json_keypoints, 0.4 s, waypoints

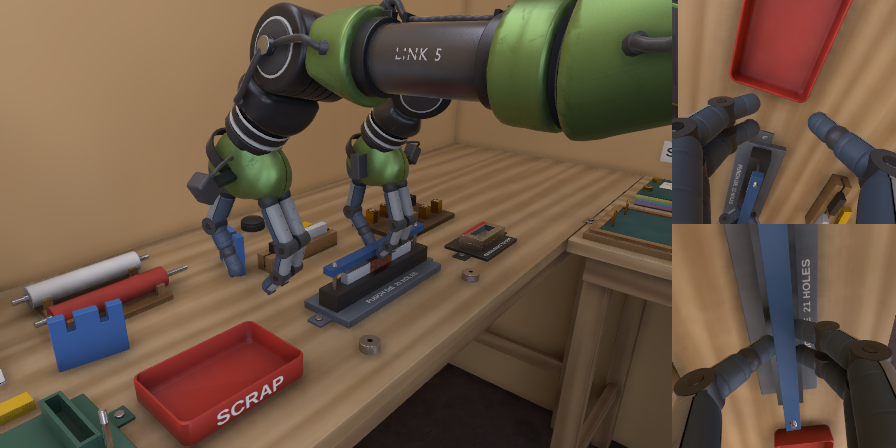R 524 -5 71, -7 0 -100, -100 0 7, 9, tips 0 -13 144, 12 13 147, -12 13 147. L 524 215 112, 0 0 -100, 98 21 0, 38, tips 0 28 145, 12 -27 146, -12 -27 147. Base. Camera 121 535 368, 62 -69 -37, -75 -67 0
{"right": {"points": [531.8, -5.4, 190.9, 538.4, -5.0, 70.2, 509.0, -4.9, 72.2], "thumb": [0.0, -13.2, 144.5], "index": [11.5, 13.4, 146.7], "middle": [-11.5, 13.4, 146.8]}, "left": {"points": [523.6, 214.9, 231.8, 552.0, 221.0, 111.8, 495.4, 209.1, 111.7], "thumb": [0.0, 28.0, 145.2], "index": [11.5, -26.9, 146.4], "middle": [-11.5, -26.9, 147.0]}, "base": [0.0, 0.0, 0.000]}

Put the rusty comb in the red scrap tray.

{"right": {"points": [531.7, -5.5, 216.9, 533.7, -4.9, 96.5, 513.7, -4.9, 97.9], "thumb": [0.0, 15.4, 128.1], "index": [11.5, -11.5, 134.9], "middle": [-11.5, -10.1, 134.9]}, "left": {"points": [523.3, 215.7, 231.9, 551.4, 221.5, 111.9, 496.0, 209.3, 111.8], "thumb": [0.0, 27.7, 145.1], "index": [11.5, -26.6, 146.6], "middle": [-11.5, -26.8, 147.0]}, "base": [0.4, -0.4, 0.000]}
